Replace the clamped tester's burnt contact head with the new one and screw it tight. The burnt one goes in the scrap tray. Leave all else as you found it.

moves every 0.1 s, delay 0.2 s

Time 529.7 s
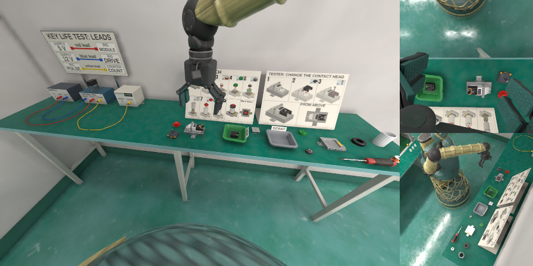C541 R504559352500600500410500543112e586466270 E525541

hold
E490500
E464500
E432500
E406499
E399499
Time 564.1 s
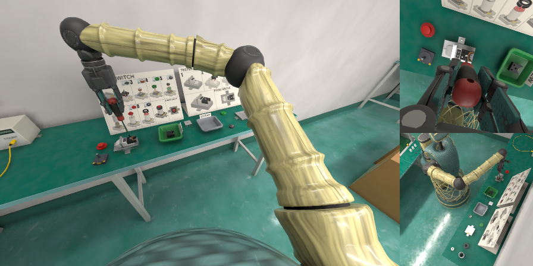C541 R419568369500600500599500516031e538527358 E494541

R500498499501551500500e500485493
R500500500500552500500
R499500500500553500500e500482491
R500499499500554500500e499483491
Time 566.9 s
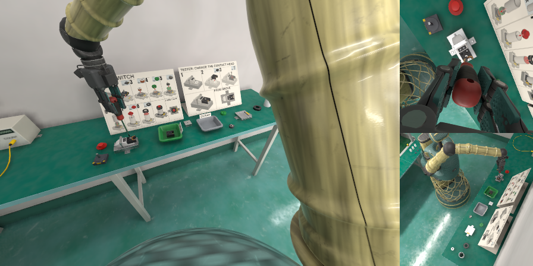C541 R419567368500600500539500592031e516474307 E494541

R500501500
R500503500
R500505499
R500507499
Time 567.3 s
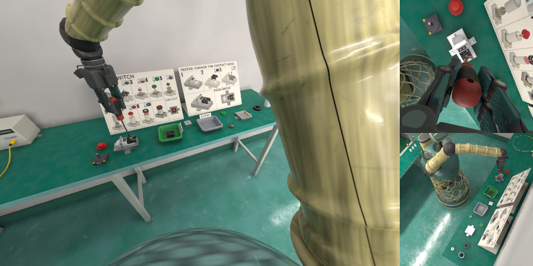C541 R419568368500600500540500592031e516474307 E494541

R500505500500494500500
R499502500500485500500
R499501500499469500500
R500501500499452500500e521513531
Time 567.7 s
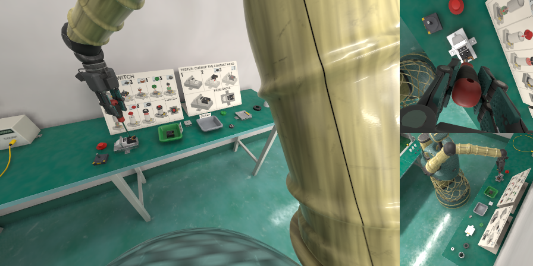C541 R419570368500600500533500594031e517475308 E494541

R501502500499443501500
R501502501498441501500e524521537
R500502501498441500500e521525536
R499502501498441500500
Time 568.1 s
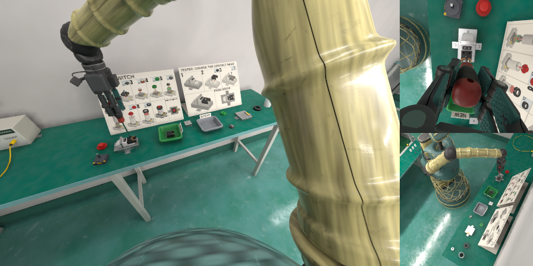C541 R419570368500600501463499593031e525481321 E494541

R500502500499441500500e516525532
R500503500499441500500
R500503500499442500500e512526527
R499503500499443500500
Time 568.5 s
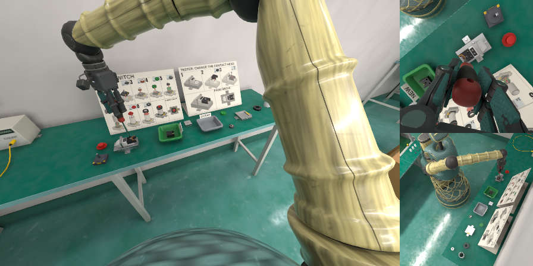C541 R419570368501600500405501530031e532491334 E494541

R499503500499443500500e509526523
R500503500498443500500
R500503500498444501500e509527521
R500503499498444501500e508527520
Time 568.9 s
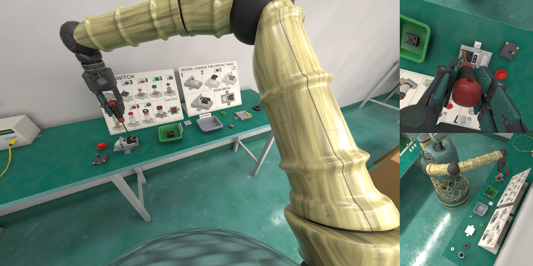C541 R419570369502600501415502447031e535501342 E494541

R500503499499444500500e506526518
R500503499498445500500
R500503500498446500500e505525516
R500503500498446500500
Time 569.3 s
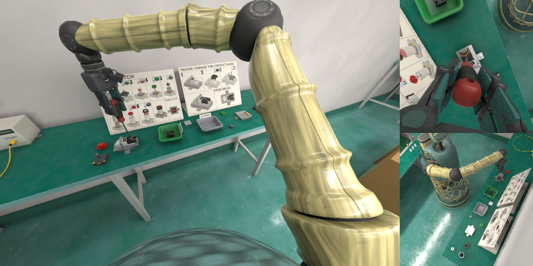C541 R419569369502600502483502401031e537510349 E494541

R500503500498446500500e503523513
R500503499498446500500
R500503499498446500500e502523512
R500503500499446500500
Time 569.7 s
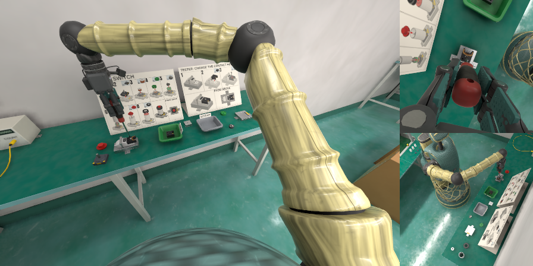C541 R419569369501600502560501420031e538519354 E494541

R500503500499447500500e501521510
R500503500499447500500e500521509
R500503500499448500500e500520508
R500503500499449500500
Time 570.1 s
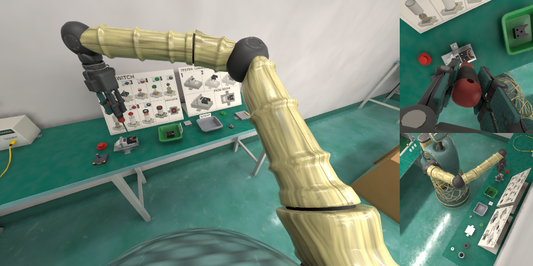C541 R419570369500600501599500487031e538527358 E494541

R500503500499448500500e500518507
R500503501499448500500
R500503501499449500500e499518506
R500503500499450500500
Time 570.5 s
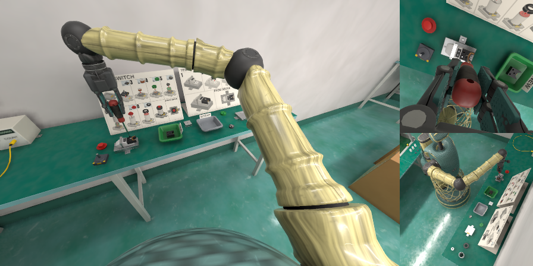C541 R419570369500600501579499561031e538533360 E494541

R500503500499466500500e499513504
R500503500499486500500
hold
hold
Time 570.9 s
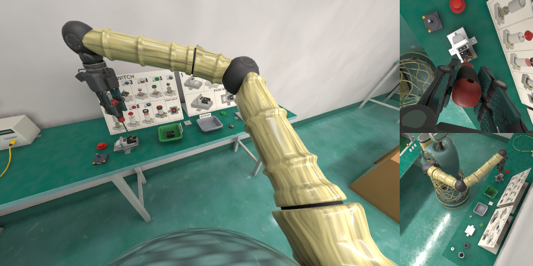C541 R420569369500600500533500595031e537538362 E494541

R499498500500505500500
R498494501499513500500
R498493500500528500500e499490496
R500496499500543500500e501488496
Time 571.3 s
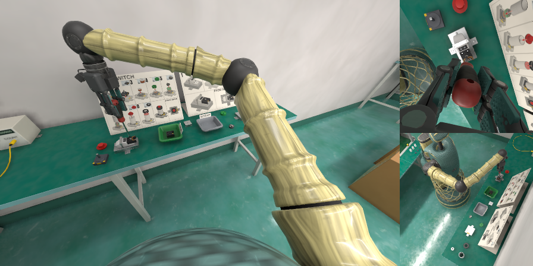C541 R420569369500600500537500593031e537536361 E494541

R500499499500550500500e503487496
R500499500500551500500
R500499500501551500500e503484494
R500499499501551500500e503488495
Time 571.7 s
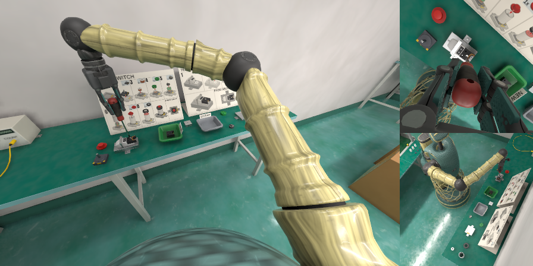C541 R419568369500600499585500552031e537530359 E494541

R500500500500552501500
R500500500500552501500e502485494
R500498499500551500500
R500499499500552500500e501483492
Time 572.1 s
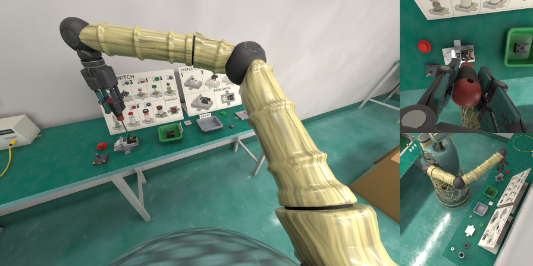C541 R419568369499600500597501477031e539524356 E494541

R500499500501553500500
R501500500501553500500e500481490
R500499499500553501500
R500499500500554501500e499480488
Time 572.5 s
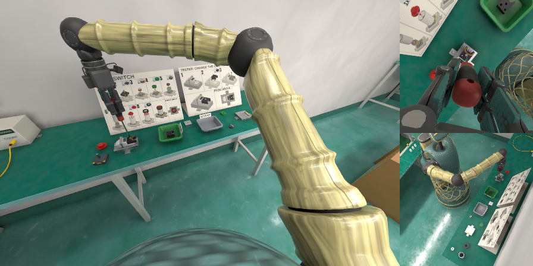C541 R419568369500600500552500414031e538516352 E494541

R500498500500554500500e497480488
R500499499500547500500
R500499499500526500500
R500500500500508500500
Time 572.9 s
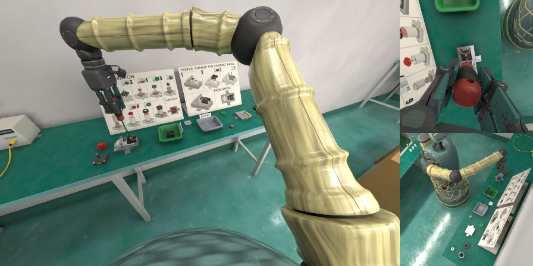C541 R419568369500600500474500403031e538507347 E494541

R500500501
hold
hold
R501501501
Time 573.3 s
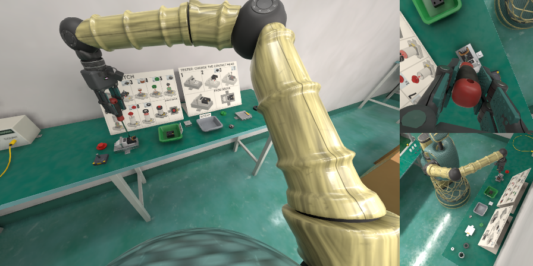C541 R419568369500600500460500408031e537506346 E494541

R501504502e502505503
R501506501
R500507500500498500500
R500504500500491500500
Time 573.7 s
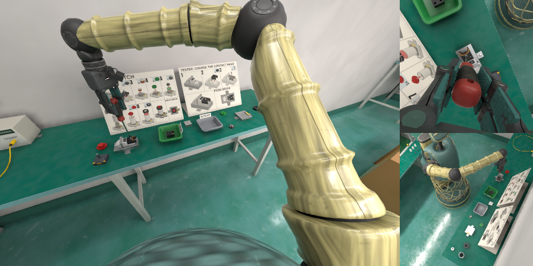C541 R419569369500600500460500408031e538507347 E494541

R500503500500480499500e501509506
R500503500500464499500
R500503500499452500500e502521513
R499503500499448500500e501524514
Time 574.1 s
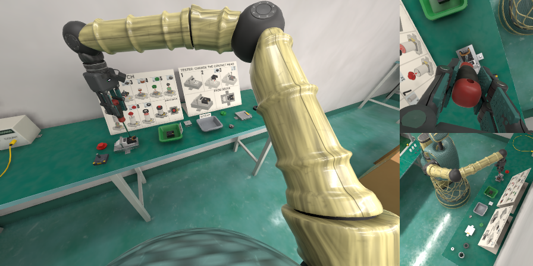C541 R419570369500600501482501402031e538510349 E494541

R499503500499447499500e500524513
R499503500499446500500
R500503500499446500500e501521510
R500503499499447500500e500522510
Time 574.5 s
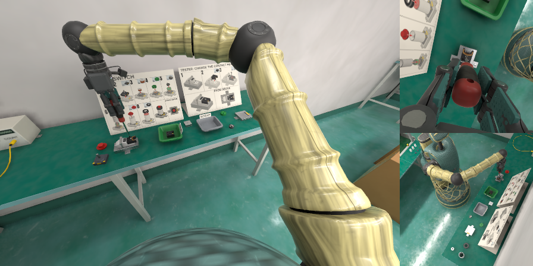C541 R419570369500600501556500417031e539519354 E494541

R499503499499447500500e499521509
R499503499499446500500e499518508
R500503500499446500500e499519508
R500503500499447500500e499519508
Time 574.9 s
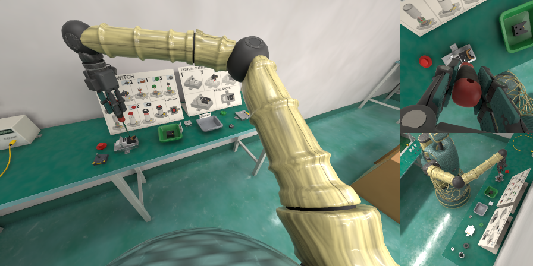C541 R419569369500600500598500483031e538526358 E494541

R500503500499448500500e498518507
R500503500500448499500e498517506
R500503500500449499500
R500503501499449499500e497514504
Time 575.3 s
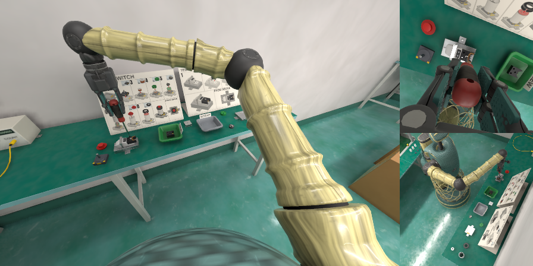C541 R420569369499600500582500558031e538534360 E494541

R500503501499462499500
R500503500500483499500
hold
R500503500500499500500
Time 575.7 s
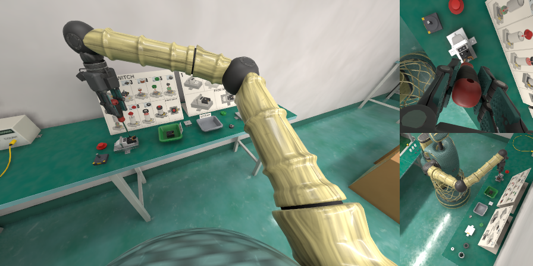C541 R420569370500600499533501594031e537537361 E494541

hold
hold
R499496500
R500484500e497493497
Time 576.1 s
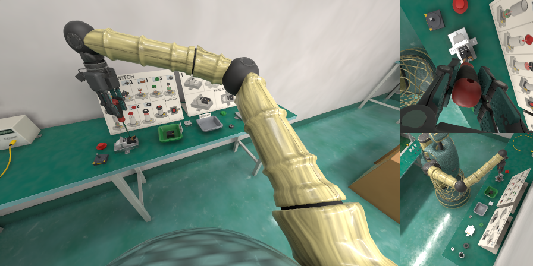C541 R420569370499600499532501595031e537537361 E494541

R504482504504510504500e510492499
R510492511508524510500e529493502
R515505518511532513500e539496504
R517514520513534513500e539497503
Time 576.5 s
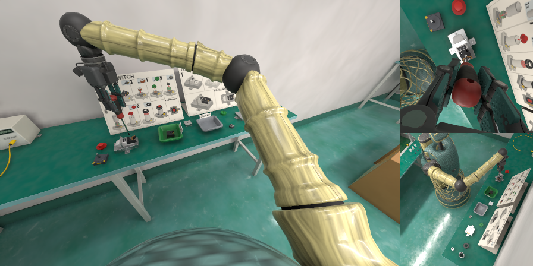C541 R421564371496600504542498591031e543534361 E494541

R516521518515534512500e532494500
R515524517515533509500e522495499
R512526514512526506500e511499500
R507529509508516503500e504503501
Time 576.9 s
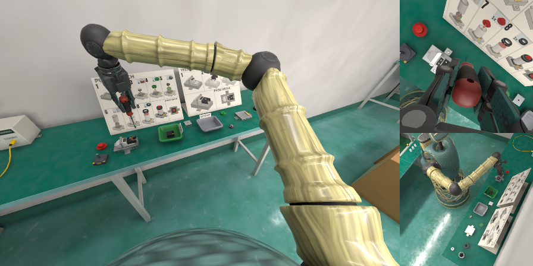C541 R428571379486594530582494557031e556532362 E494541

R504527503504507501500e501506502
R502520500502502500500e501508503
R502513496499501500500
R504510490497500499500
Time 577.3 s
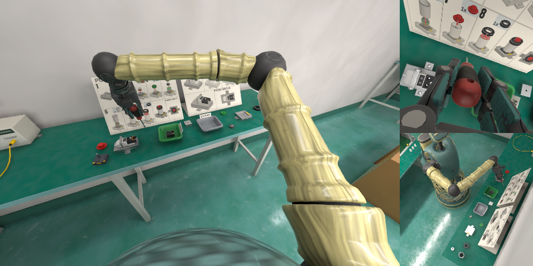C541 R431583383490590542592493538031e557535362 E494541

R507510485495500497500
R509513481492500496500e501509503
R510518480490501496500
R510522479489501496500
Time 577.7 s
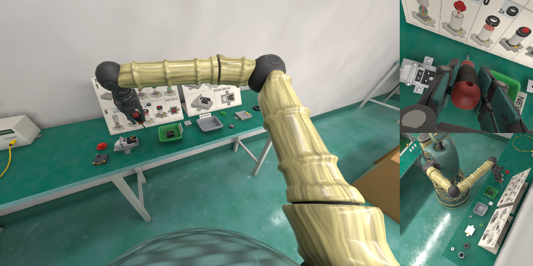C541 R433588378492592538592493538031e558537363 E494541

R510525480489501496500
R509527482490501495500e500518505
R509528485490501495500e500522506
R507529488490500496500e498520505
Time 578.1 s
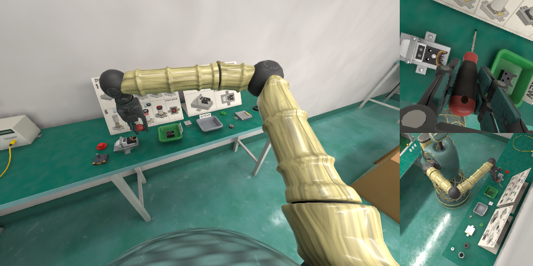C541 R437598369497597524592493538031e559543365 E494541

R506528491491500496500e500520505
R505526493492501497500
R503524495491500497500
R502521497492500497523
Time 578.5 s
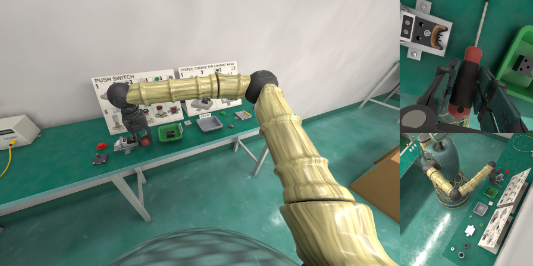C541 R440610364503599512592493538031e559551367 E494541

R501514498495500498500
R500506500
Re501506501
R500499500
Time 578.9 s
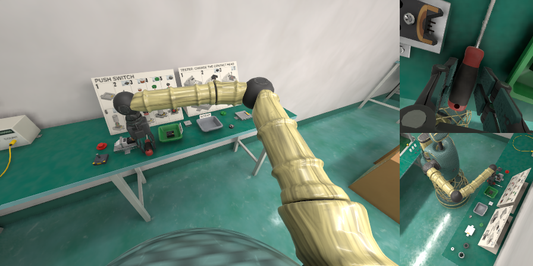C541 R441617363506600503592493538054e558555367 E494541

hold
hold
R500498499
R499488499
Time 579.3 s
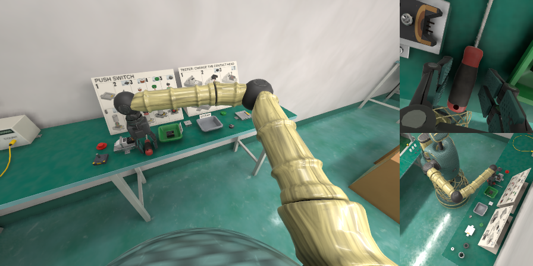C541 R441617363506600503592493538054e558556368 E494541

R498476500500503500500
R496471500500517500500e497484497
R493473500500532500494e493483496
R491479502500544501500e493483496
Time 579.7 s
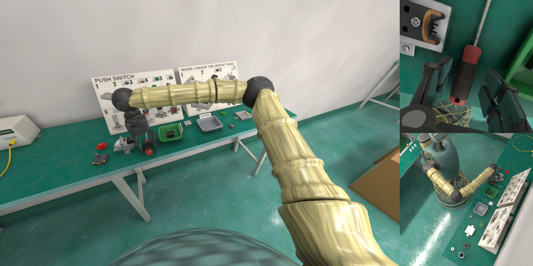C541 R441610363506600503594493533054e557551367 E494541

R492485502500551501500e494484496
R493489502500553501500e496485496
R492492502501553501500e496486496
R492493503501554501500e496486496
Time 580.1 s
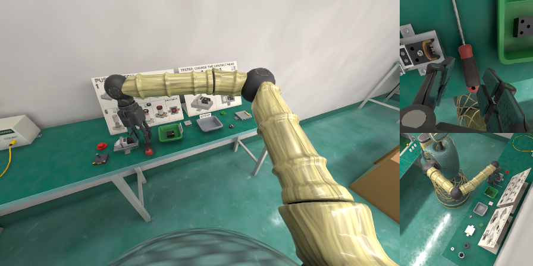C541 R437602364505600498594494466048e554543365 E494541

R492493503501554501500e497483495
R492494502501553500500e496482494
R492494502501553500500e496481493
R492494502501554501500e496479492
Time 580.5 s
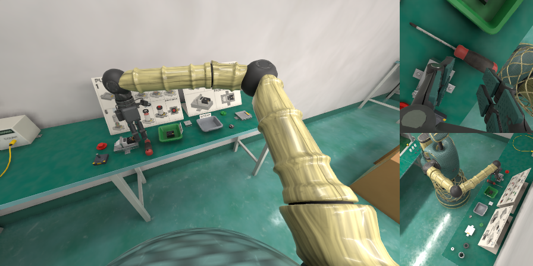C541 R434599365502600496540496408048e553536363 E494541

R493494503501554501500e496479492
R493495503501553500500e494479491
R492496503501553500500e492477490
R492495503501554500500e491476489
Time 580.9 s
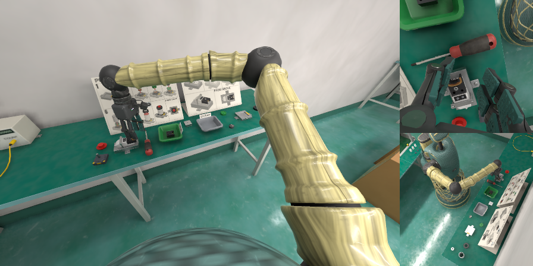C541 R430596366499600497461496408048e550527359 E494541

R492494502501554500500e489475487
R493495503501554499500e488476486
R493495503500554499500e487476485
R493496503500553500500e486476484
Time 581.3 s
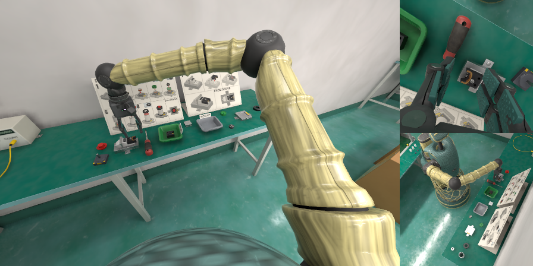C541 R427595367498600499406498466048e545516354 E494541

R493496503501553500500e485477484
R492497502500554499500e483478483
R492498502500553500500e482478482
R493502502500549500500e483481483
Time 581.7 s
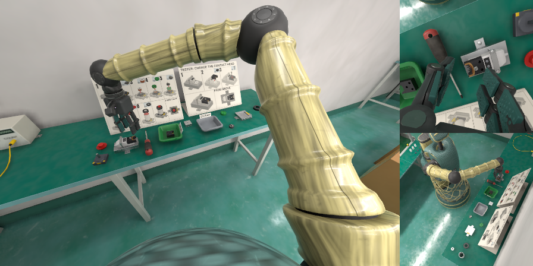C541 R423593368499600500416499554048e538506347 E494541

R495505502500542500500e484486486
R497511502500526500500e489495494
R499515501e495502501
R500511500e498504502
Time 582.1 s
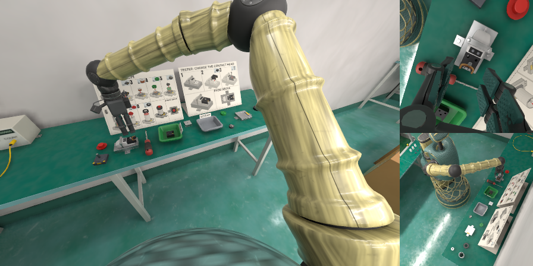C541 R421595369500600500459500591048e532500341 E494541

hold
hold
R500499500500500500500
R500502500
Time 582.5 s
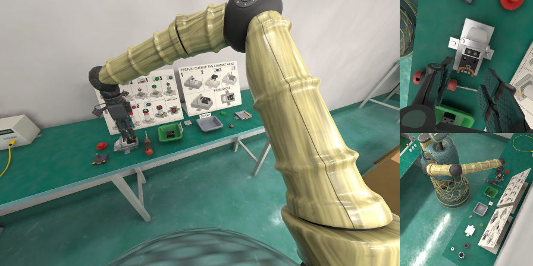C541 R421598369500600500462500592048e531501342 E494541

R501511500
R501519501
R501523501e497509506
R500522500e497510507
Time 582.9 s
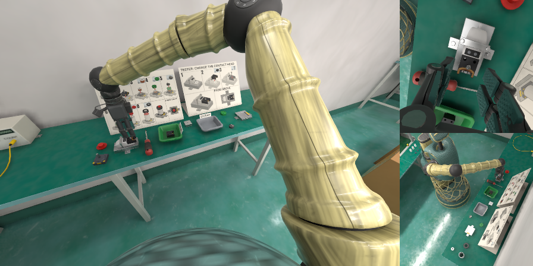C541 R421601370500600500462500592048e530503342 E494541

R501517500e498507504
R500511500e498504502
R500504500e499502501
hold
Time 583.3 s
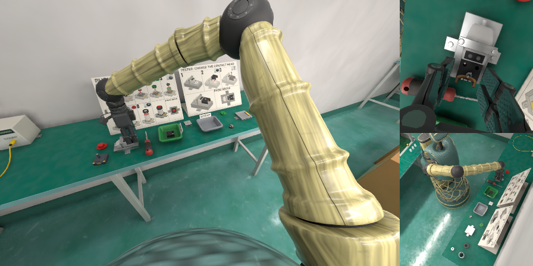C541 R421610370500600500462500592048e529506344 E494541

R500499500500500500478
hold
hold
hold
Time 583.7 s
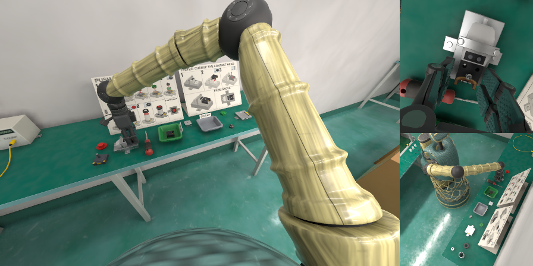C541 R421610370500600500462500592033e529506344 E494541

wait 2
R500495500500500500490
R500488500
R500475499e505490495
R503466500500499500500e510488494
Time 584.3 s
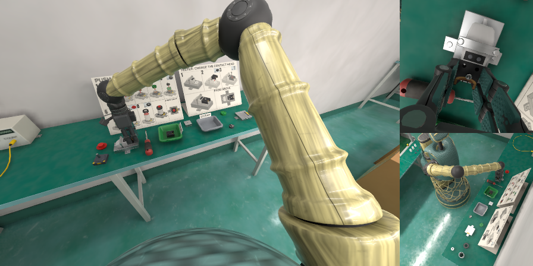C541 R421609370500600500462500592033e530505344 E494541

R520465507500491500500e526489499
R538471514500483500500e543494505
R552483520499477500500e554501510
R557494521499474499500e557508511
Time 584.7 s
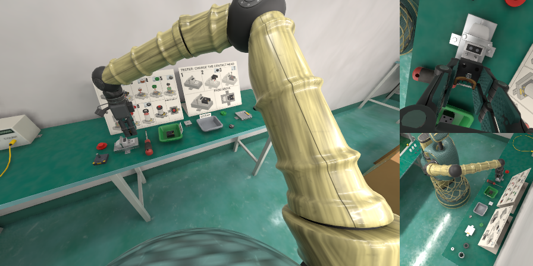C541 R427596372500600501453499588033e542501343 E494541

R558498521499473499500e558512510
R559498521500473499500e557513508
R559498522500473499500e557514505
R559499522500473499500e555515503
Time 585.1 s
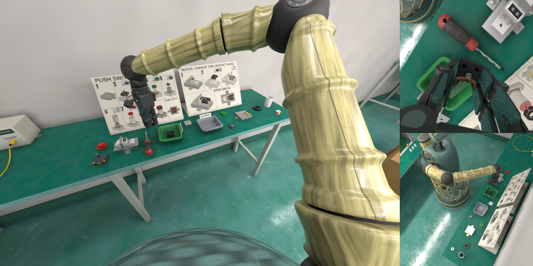C541 R452592381500600500423500564033e567505347 E494541

R559499522499473499500e554516500
R559498521499472499500e552517498
R558499522500472499500e551519496
R558499522500473499500e549518493
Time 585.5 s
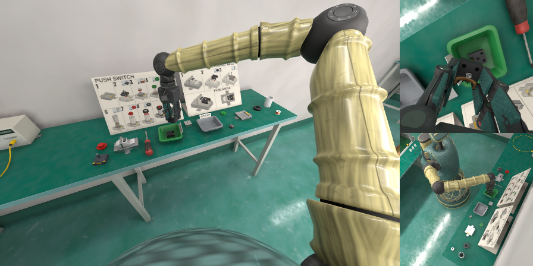C541 R478591390500600500404500528033e591512347 E494541

R559499522500473499500e546518491
R558499522500473499500e544518490
R551503519500476499500e537518491
R541508516500481500500e528516493
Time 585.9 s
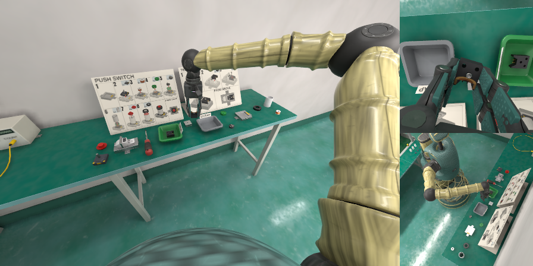C541 R504590400500600500401500487033e612520343 E494541

R524513509500489499500e516512497
R508515503500496499500
R499511500
hold
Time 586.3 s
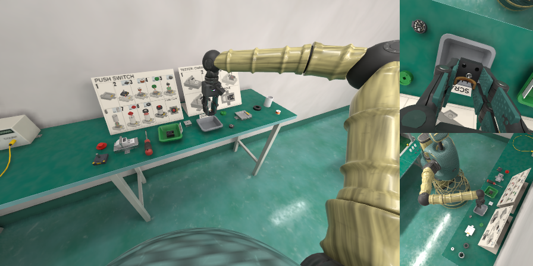C541 R519594405500600500407500464033e620526342 E494541

hold
hold
hold
R499509504
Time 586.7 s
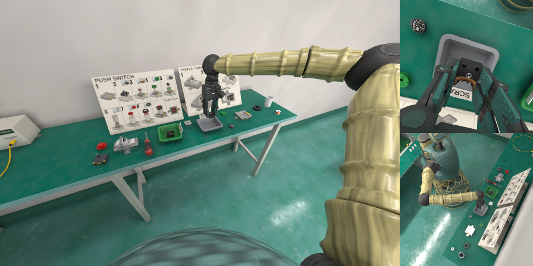C541 R518596406500600500407500464033e620526342 E494541

R499519508
R498529508500501500500e497513508
R498534505e498516509
R499532502e499514507
